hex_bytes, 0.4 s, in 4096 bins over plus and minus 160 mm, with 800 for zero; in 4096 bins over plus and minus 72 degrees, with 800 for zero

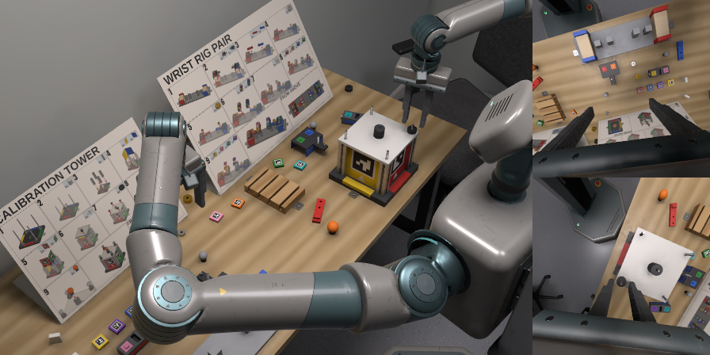R 356 1086 1264, 0 100 0, -91 0 42, 34. L -221 1030 893, -6 100 5, -71 -1 -70, 127. Base. Camera 1275, -2 71 70, 100 3 0

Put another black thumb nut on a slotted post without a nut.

7A27326747FC80358FBB86BE6B09187AD73EA9A331800800800
